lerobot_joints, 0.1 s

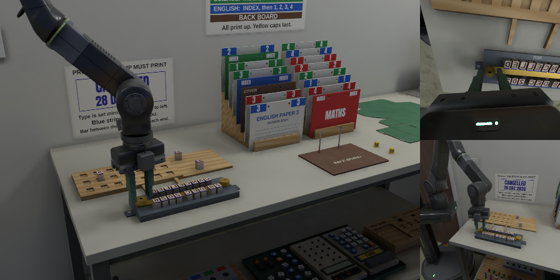R joints 38 45 88 0 47 -115, 412 -356 897, 0 1 -100, 98 -22 0, 31. Torso joints 481. Base. Camera -112 -1001 1343, 72 60 -36, 64 -77 0
{"j1.pos": 37.9, "j2.pos": 44.6, "j3.pos": 88.3, "j4.pos": 0.3, "j5.pos": 47.3, "j6.pos": -115.3, "grip.pos": 28, "t1.pos": 481.0, "forward.pos": 0.0, "left.pos": 0.0, "turn_left.pos": 0.0}

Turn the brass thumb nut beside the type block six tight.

{"j1.pos": 38.0, "j2.pos": 44.8, "j3.pos": 88.6, "j4.pos": 0.5, "j5.pos": 46.6, "j6.pos": -138.7, "grip.pos": 28, "t1.pos": 480.9, "forward.pos": 0.0, "left.pos": 0.0, "turn_left.pos": 0.0}
